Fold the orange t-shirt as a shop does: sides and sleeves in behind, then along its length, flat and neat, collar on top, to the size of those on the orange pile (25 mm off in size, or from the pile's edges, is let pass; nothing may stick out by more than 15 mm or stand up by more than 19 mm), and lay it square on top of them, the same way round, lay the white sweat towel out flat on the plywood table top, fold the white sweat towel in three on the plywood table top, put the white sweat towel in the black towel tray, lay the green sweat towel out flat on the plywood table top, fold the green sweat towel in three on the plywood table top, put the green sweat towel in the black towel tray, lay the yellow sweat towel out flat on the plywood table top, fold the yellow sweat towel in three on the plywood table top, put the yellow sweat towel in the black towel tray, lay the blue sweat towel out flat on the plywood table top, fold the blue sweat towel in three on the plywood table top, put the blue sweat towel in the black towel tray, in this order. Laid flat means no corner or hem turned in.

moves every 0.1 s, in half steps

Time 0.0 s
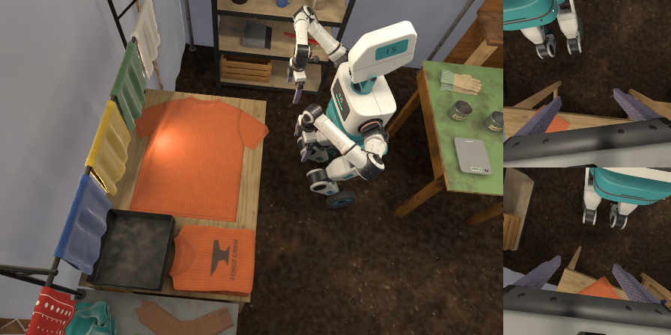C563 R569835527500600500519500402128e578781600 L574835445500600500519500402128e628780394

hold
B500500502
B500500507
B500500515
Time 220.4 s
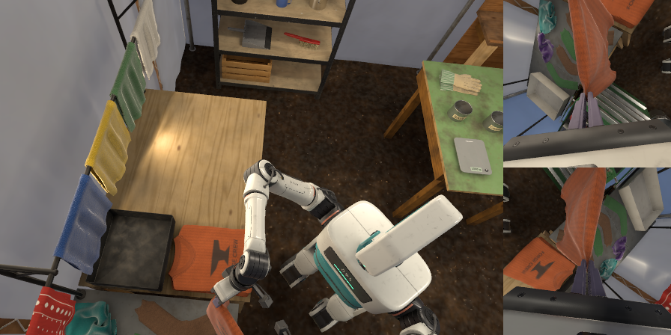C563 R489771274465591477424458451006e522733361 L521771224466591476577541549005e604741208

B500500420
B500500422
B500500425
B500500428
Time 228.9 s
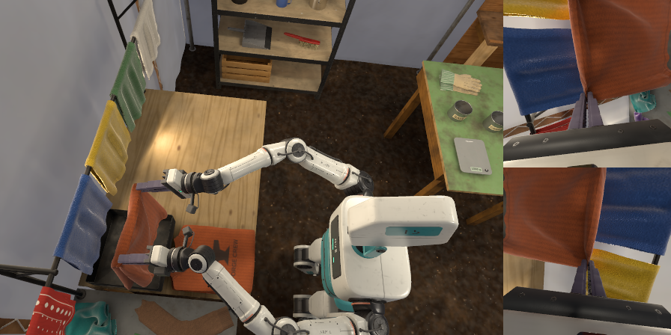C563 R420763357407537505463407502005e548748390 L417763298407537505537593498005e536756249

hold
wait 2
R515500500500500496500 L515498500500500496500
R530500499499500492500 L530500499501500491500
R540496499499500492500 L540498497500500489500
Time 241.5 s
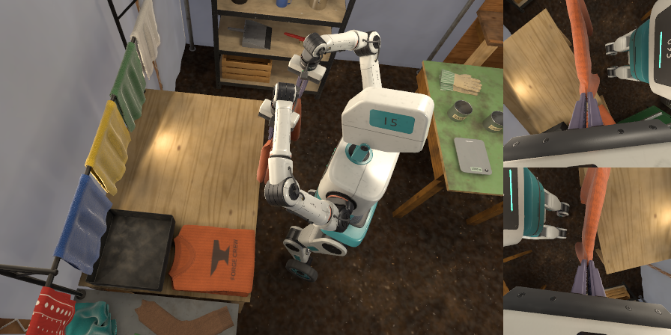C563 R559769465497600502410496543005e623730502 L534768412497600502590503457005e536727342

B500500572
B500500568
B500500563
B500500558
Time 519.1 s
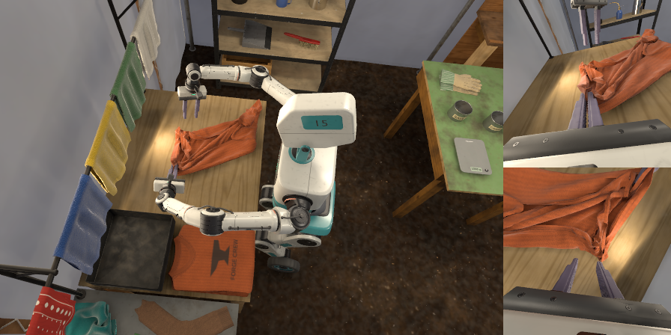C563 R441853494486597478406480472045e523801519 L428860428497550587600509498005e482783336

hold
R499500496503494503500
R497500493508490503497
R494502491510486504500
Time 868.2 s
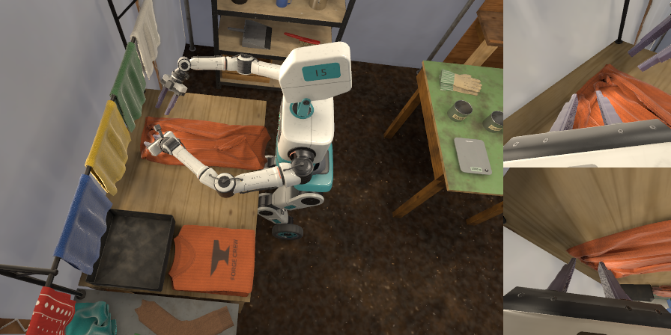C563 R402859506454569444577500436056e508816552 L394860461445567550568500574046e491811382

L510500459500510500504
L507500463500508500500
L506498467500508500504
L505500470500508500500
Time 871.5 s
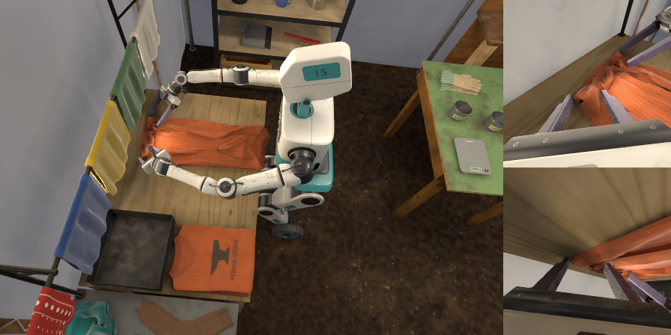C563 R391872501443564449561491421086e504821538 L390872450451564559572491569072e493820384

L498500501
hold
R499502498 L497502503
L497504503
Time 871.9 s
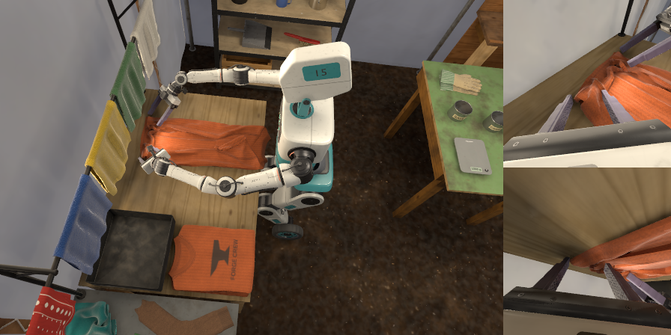C563 R391872501443565449561491421086e504821538 L389872450451564559572491569072e493820385

R497502499 L497504503
R498502501 L497504503
R499502498 L498504505
L497504503
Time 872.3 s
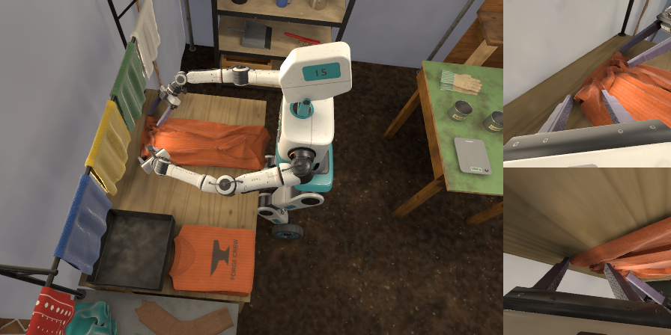C563 R390872501443564449561491421086e503820537 L389873451451564559572491569072e492820387

R499502498500500500493 L497504503500500500494
R499502496 L500504504
R502502495500500500486 L502504506500500500488
R504502494 L502504506
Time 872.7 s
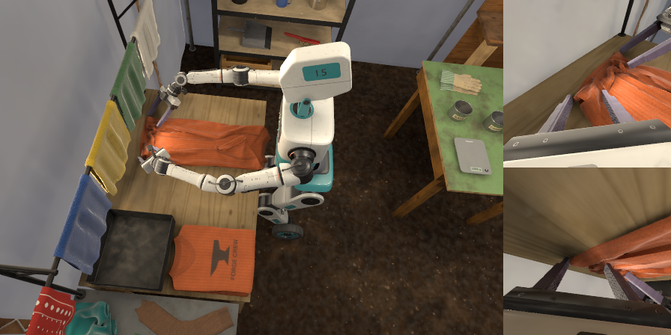C563 R391872500443564449561491421076e503821537 L389873452451564559572491569062e492821388

R504502494501500502479 L505504507500500500482
R502502495 L504504505
R504502494500500500492 L501506504500500500493
R503502492 L502506506
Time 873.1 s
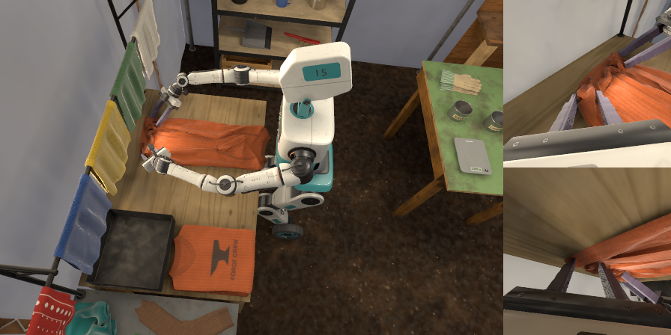C563 R392872498443564449561491421057e505822539 L389873453451563560572491569047e492821387

R501504493500500500493 L504506505498500501495
R501506491 L504506505
R501506493500500500492 L504506505499500498493
R503504492 L505508507
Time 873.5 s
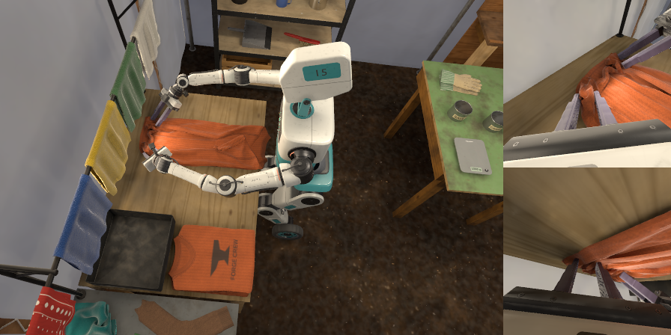C563 R392872497443564448561491421042e505823540 L390873454451564560572490569035e493821386

R504504494502500499493 L504508505498500501495
R503506492 L507508506
R501506493500500500493 L504510505499500498493
R503506492 L504510505
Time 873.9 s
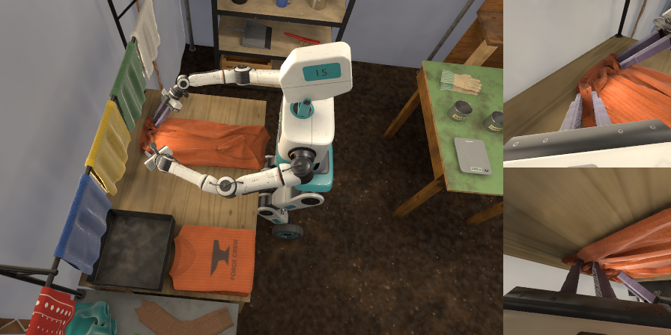C563 R393872495443564449561492421028e505824541 L391873455451563560572491569023e493821386

R504506494500500500493 L504510505499502498494
R503508492 L507510506
R503508492501500497493 L506510504497500499494
R505508491 L504512505
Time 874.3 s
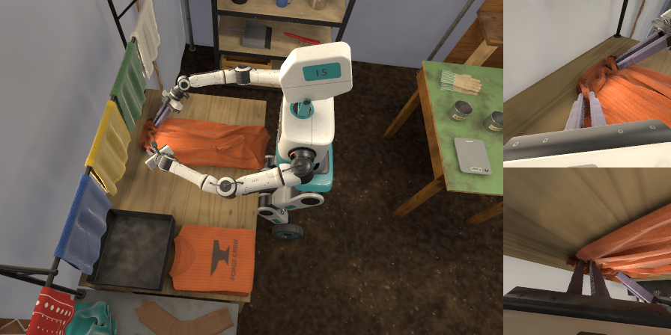C563 R394872494443564449561491421014e506824542 L392873456451563560572491569012e493821385

R504508494502500499495 L504512505497500499495
R503508492 L507512506
R503510492499500498495 L506512504499500498500
R503510492 L506512504
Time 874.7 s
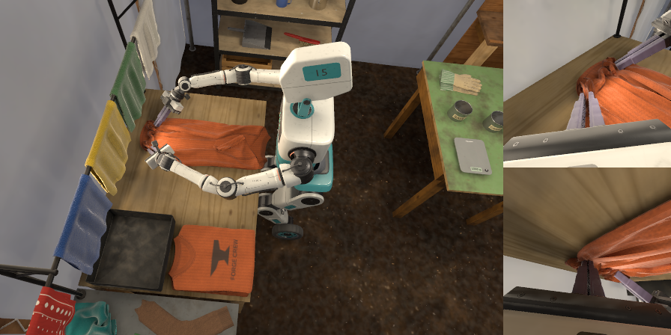C563 R395872492443564448561491421003e506825542 L393873457450563560572491569008e493821384

R504508494 L507514506
R504510494502500499500
hold
hold
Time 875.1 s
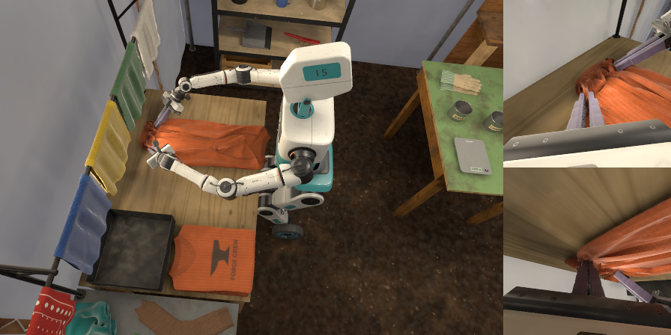C563 R395872492442563449561492421003e507825543 L393873457450563560572491569008e493821384

hold
R499510498
hold
hold
hold
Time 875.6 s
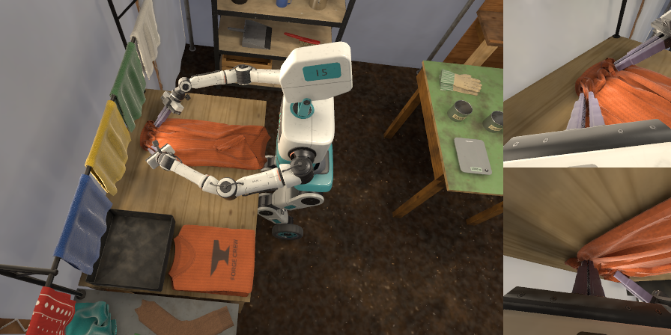C563 R395872492442564449561492421003e507825543 L393873457450563560572491569008e493822384

R504504499505496496500 L504506500495504498500
R509496501509492496500 L508498499490508497500
R512488502511492496500 L510488498486510497500
R514478503512490497500 L509480496486510497500
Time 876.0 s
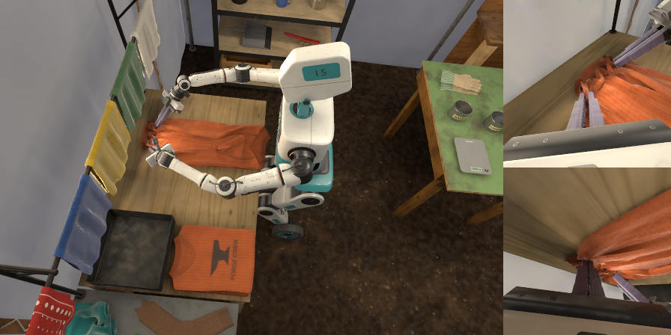C563 R397871492446568450564495424003e506823543 L395871457454568558575495566008e492819384

R516472502514488497500 L511474496484512498500
R517472504514488497500 L515472494484512498500
R521472504514490497500 L517470495487510499500
R523472504512492497500 L517472495487510499500
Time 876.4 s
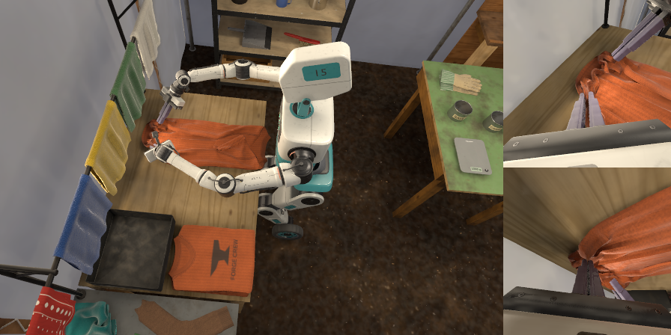C563 R401865493452574454570501429003e505818545 L398865456460574553580501560008e491813384

R524472501512492497500 L520472496487510499500
R524472501512490497500 L523474497487508499500
R526474500512492497500 L525476497487508499500
R526476500512492497500 L525476497489508500500
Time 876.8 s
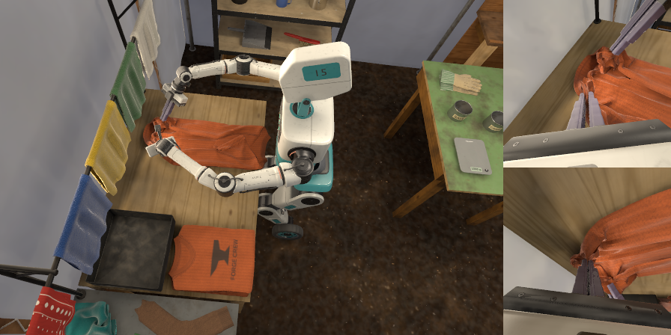C563 R406859493455579458575506434003e506814549 L403860455463579548584506554008e491808382

R524478501511492496500 L525478497491508499500
R523480499509492496500 L524480495491506499500
R521484498508494499500 L521484498491506499500
R518488501506496500500 L516488498491506499500
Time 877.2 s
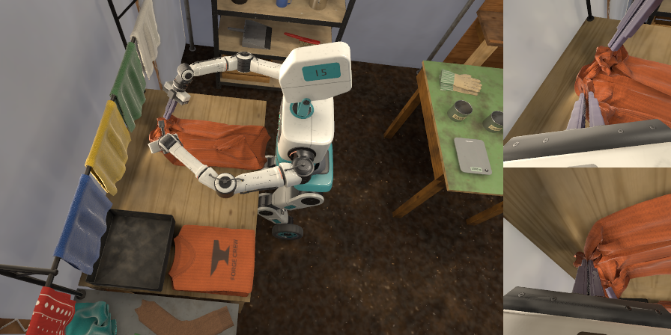C563 R411855493459582461578510438003e506811550 L407855455465583545586510550008e491804380

R511494500504498499500 L511494500
L504498500
hold
hold
hold
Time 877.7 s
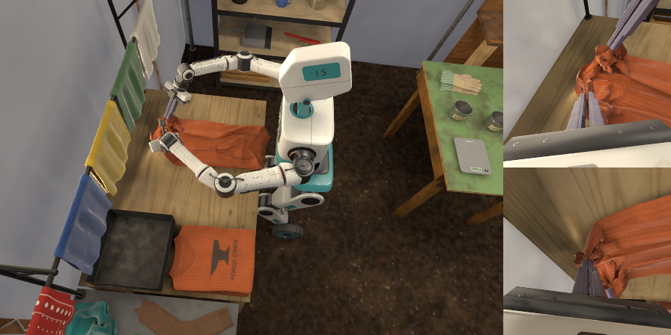C563 R412854493459583462578510438003e506810551 L408855455466583544587510549008e491803380

hold
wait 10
R492504501496502501500 L494504500503498501500
R486508502494504502500 L487508501507496501500
R481514501493504503500 L484514502509494501500
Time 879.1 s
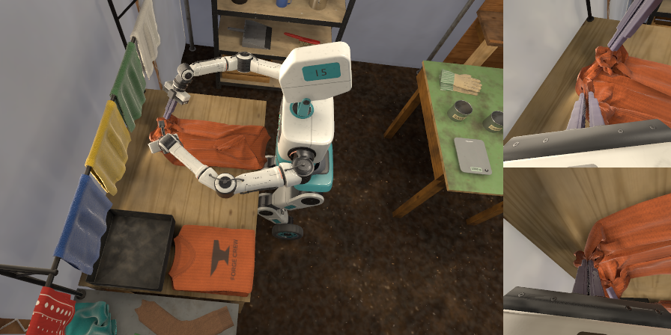C563 R410855493458581460577509437003e506811551 L407856455465582546586509551008e491804380

R478516500490506502500 L481516501511494500500
R477518501488506503500 L477518503512492502500
R476520499489508504500 L477520503512492502500
R474522500489508504500 L477520503512492502500
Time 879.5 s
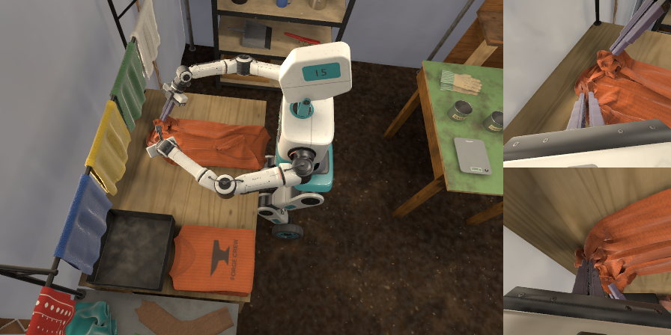C563 R405860493454577456573505432003e506815549 L402860455462577550583505556008e491808381

R473522502486508503500 L475520503514492503500
R475522502486508503500 L477524503514490503500
R476526499486510503500 L477524503513490501500
R476524499487510505500 L480522504513490501500
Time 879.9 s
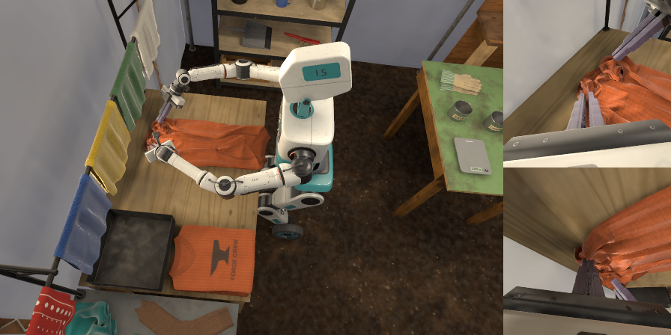C563 R399865493449571451569499427003e506819546 L397865456457571555579499562008e492813382

R478524500488512503500 L482524503513490501500
R480520499488510503500 L482522503513490501500
R482520499488510503500 L484522502513490501500
R485520500490510502500 L486520502511490500500
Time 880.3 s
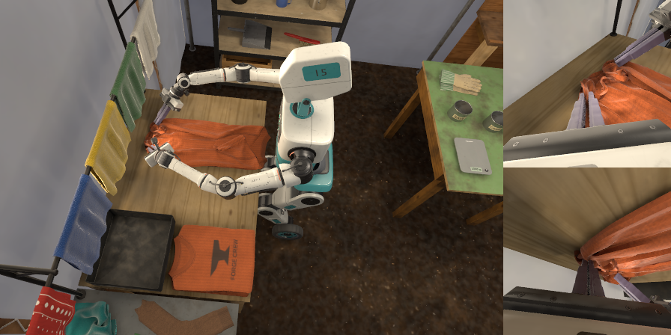C563 R395869493444566449563494423003e506823543 L393870456452566559574493567008e492818383

R488516498492508501500e500506496 L490516502509492501500
R494508500
R498502501498502501500 L497504499502498499500
R500500500
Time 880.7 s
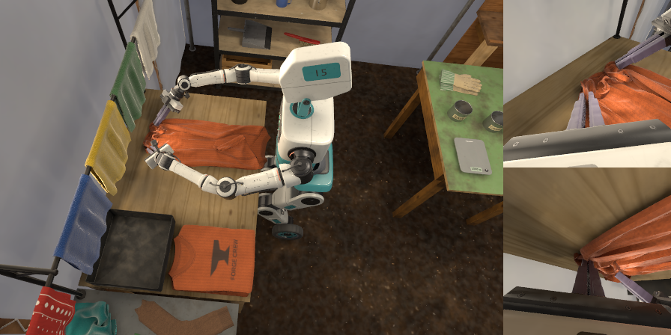C563 R394871493443564449561491421003e506824543 L392871457451564559572491569008e493821384

hold
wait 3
R499500498
hold
hold
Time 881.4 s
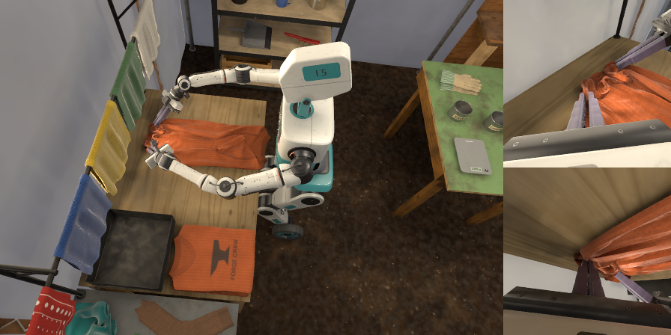C563 R394871493443564449561492421003e506824543 L392871457451564559572491569008e493820384

hold
R499498503 L498500494
R497498508 L496498489
R496498512 L493498483
R498498512 L493498481
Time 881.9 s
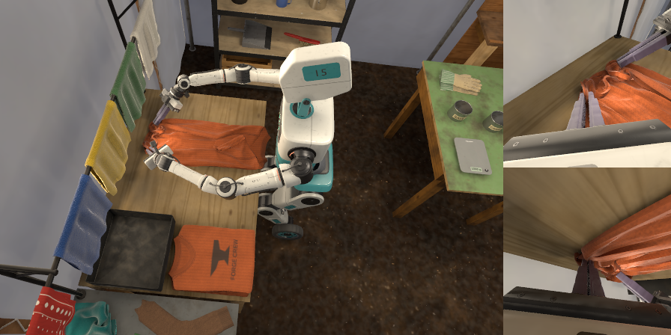C563 R394871494443564449561491421003e506824543 L392871455451564559572491569008e493820384

R497500514 L493498477
R498500516499500498500 L493500477
R497502514 L495502476
R497502514500500500500 L495504478499500498500
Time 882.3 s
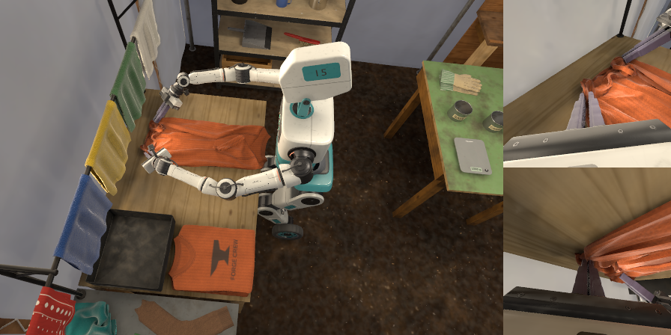C563 R393870497443564448561491421003e506823543 L390871450451564559572491569008e493820383

R499502513 L494504481
R501504513 L497502486
R500504506 L498502490
hold
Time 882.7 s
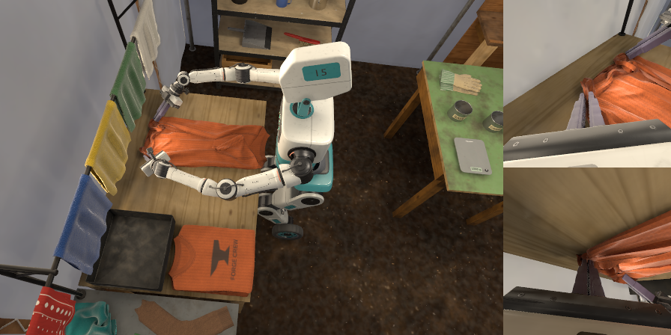C563 R393871500443564448561491421003e506823543 L390872447451564559572491569008e493820382

L500502500
hold
R500500500500500500522 L500502500500500500522
hold
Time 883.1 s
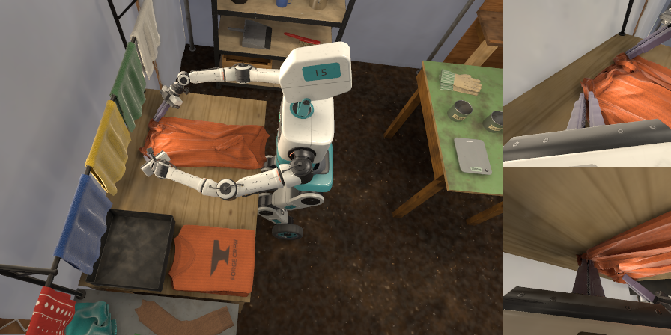C563 R393871499443564448561491421003e506823543 L390872447451564559572491569008e493820382

hold
hold
hold
hold
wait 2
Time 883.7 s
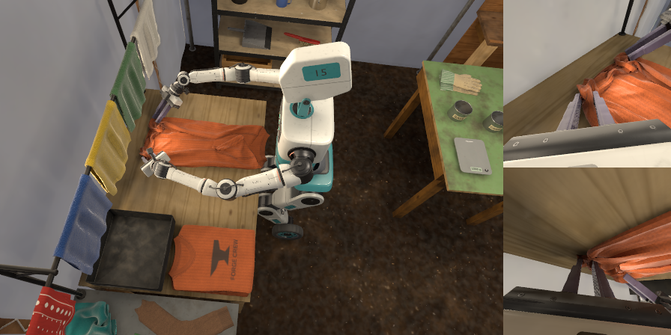C563 R393871500443564448561491421025e506823543 L390872447451564559572491569030e493821382

hold
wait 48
R505494507502502499500 L503492492498498501500
R509490511504504499500 L509486485496496501500
R514484514504506500500 L514480481494494500500
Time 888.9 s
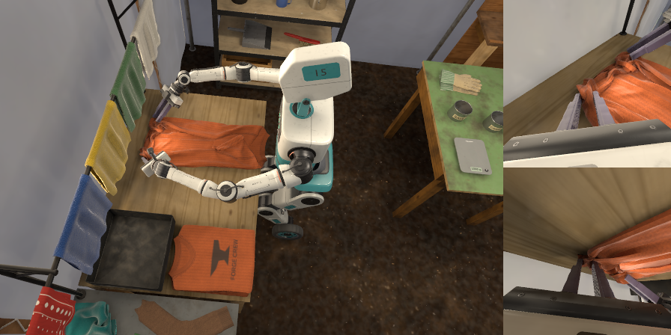C563 R394870501443565450560492420025e507823546 L391870445450565558571492570030e494820379

R516480513506508500504 L517478484494492500503
R520478511506512500500 L517474489494490500500
R518474508506514500508 L519472493494486500505
R519474505506518500500 L516472498494482500500
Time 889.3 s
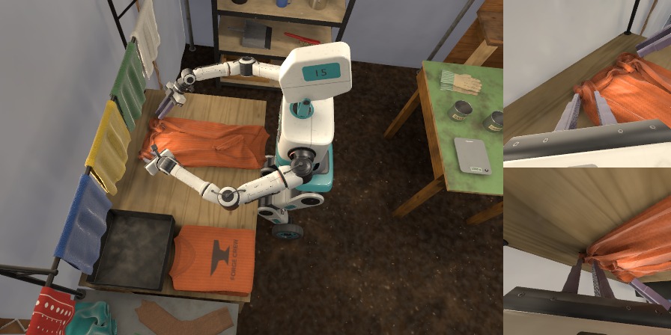C563 R398865503439567459553496415025e511822554 L394865442445567550565496576035e495814370

R517474504506520500511 L514474498493480499500
R513476501506518498500 L513478499493482499500
R512482502506514498500 L511482500496486500500
R506490500e500484506 L504490500498492501500
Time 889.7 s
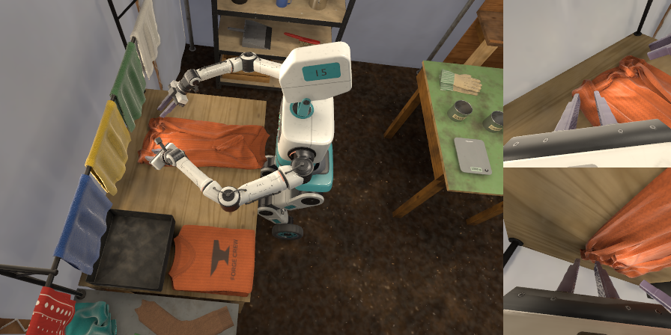C563 R401860504434569470541500409036e512818558 L397860442440569539555500584035e495809368

R502496499
hold
hold
hold
hold
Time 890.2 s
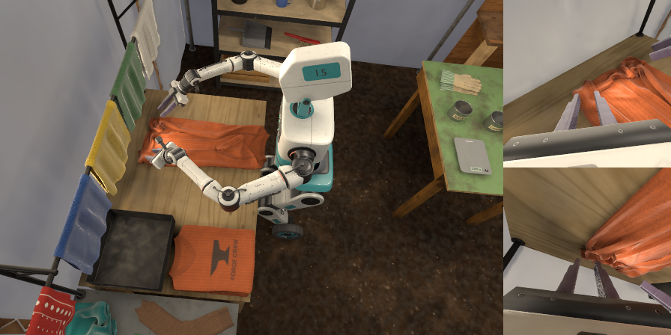C563 R401860504434569471541500409036e512817559 L397859442439569538554500584035e495808368

R495500493500504500500 L494500507500496500500
R490500487499506503500 L487500512501492502500
R488500481499508503500 L483502516501492504500
R486502482499508503500 L478506515501490504497
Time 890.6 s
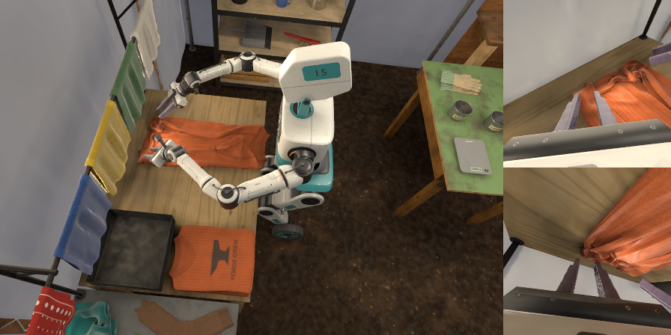C563 R400860501432569473537500407036e511817557 L395860444436568536550500587035e494808371

R483502479499510503500 L480508519501488504497
R483506479499510503500 L477508518501488504500
R481506480500510504500 L477510518502486506500
R481506480500512504497 L477512518502486506500
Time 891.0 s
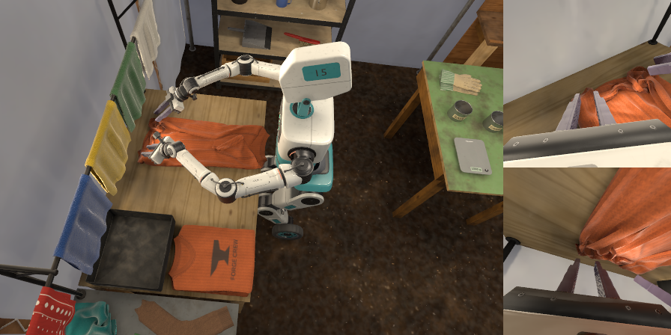C563 R396861497429567478530500405036e508818551 L390862448432566531542500591032e492810378

R481510480500512504500 L477514518502486506500
R479516480498512505500 L477518513502488506500
R480522482498512505500 L479524513502488506500
R481524484500510506500 L480526510502488506500
